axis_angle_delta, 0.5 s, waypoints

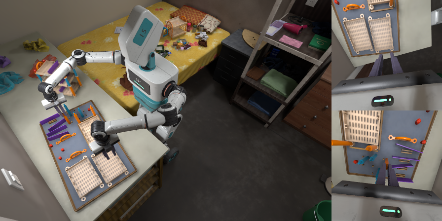R 581 -322 131, 0 0 -100, 99 -16 0, 8. L 540 220 262, 0 0 -100, -99 13 0, 27. Base. Camera 650 701 1218, -44 -41 -80, -70 71 3

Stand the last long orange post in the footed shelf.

right position: -0.2 4.0 4.5; rotation: -0.88 -0.08 0.47 0.1; gripper: 0.0
base: 0.0 0.0 0.0
